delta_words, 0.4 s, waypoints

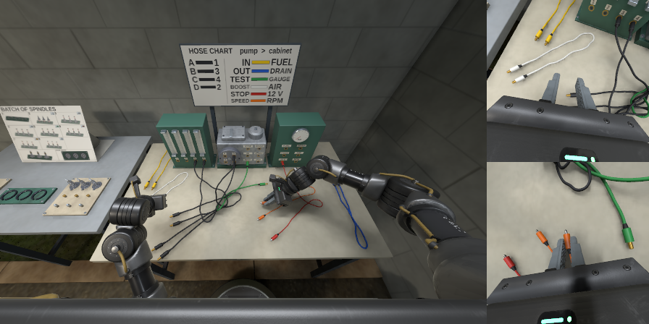R 108 677 363, -57 82 -4, -8 0 100, 11. L -342 578 323, -17 77 62, 98 8 18, 31. Base. Head 0 48. Camera 718, 0 74 67, 100 0 0

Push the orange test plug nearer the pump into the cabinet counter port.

R right 50 up 3 near 7 cw 15 close 11 L right 0 B500500500
